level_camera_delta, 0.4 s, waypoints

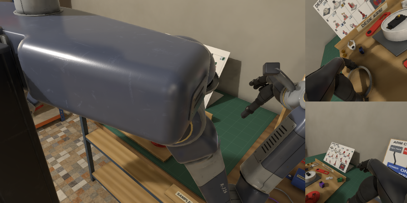R 280 328 533, -36 79 49, 44 -32 84, 96, tips 15 -12 123, 21 106 124, 4 106 125, -13 107 122, -28 104 102. L -225 632 976, 0 100 1, -68 0 -73, 86, tips 15 3 125, 24 -98 126, 6 -98 125, -10 -40 59, -21 -40 54. Base. Camera 657, 2 55 84, 100 -3 0

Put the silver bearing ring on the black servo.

R500500500t500500500 L500497499500500500485t500487502i500504501m500508500r499497496l500499497 B500500500
